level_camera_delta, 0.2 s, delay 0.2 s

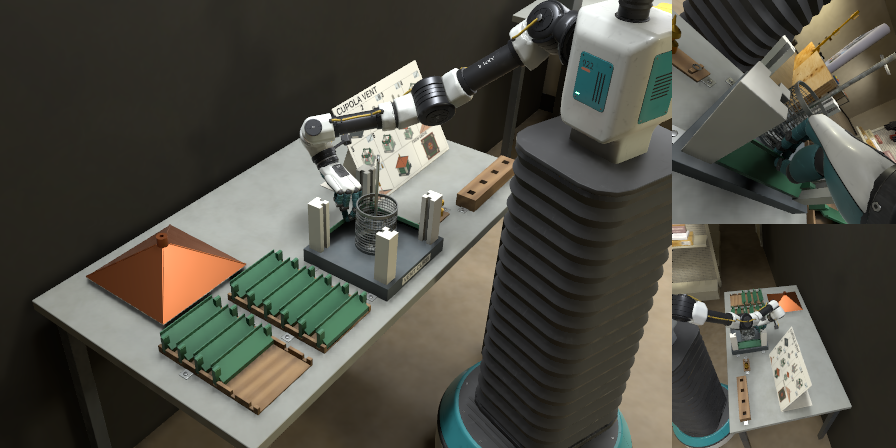R 40 1137 1624, 1 97 -24, 72 -18 -67, 0, tips 15 40 124, 24 53 126, 6 55 126, -10 43 55, -22 42 51. Base. Camera 1222, 0 58 81, 100 -1 0

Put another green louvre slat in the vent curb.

R500502500501500500500t503512496i498493498m500494497r500500500l501499501 B500500500
